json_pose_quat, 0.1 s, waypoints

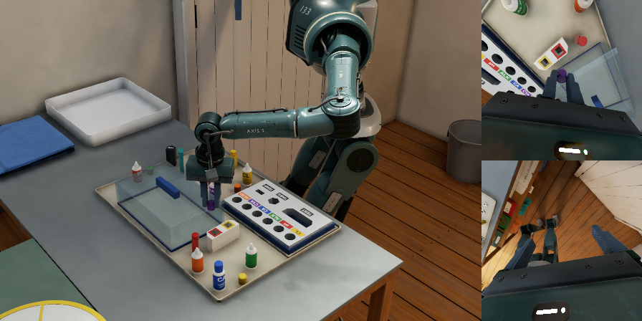R 306 -294 350, 0 0 -100, 0 -100 0, 110. L 391 511 122, 0 0 -100, 99 -16 0, 19. Base. Camera 353 1710 985, -2 -85 -53, -100 3 0
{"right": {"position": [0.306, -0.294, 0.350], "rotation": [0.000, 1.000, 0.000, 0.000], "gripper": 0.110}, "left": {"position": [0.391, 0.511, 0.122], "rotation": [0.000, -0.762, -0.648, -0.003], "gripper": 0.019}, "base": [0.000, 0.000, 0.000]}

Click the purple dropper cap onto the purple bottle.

{"left": {"position": [0.397, 0.436, 0.120], "rotation": [-0.001, -0.759, -0.651, -0.001], "gripper": 0.000}}
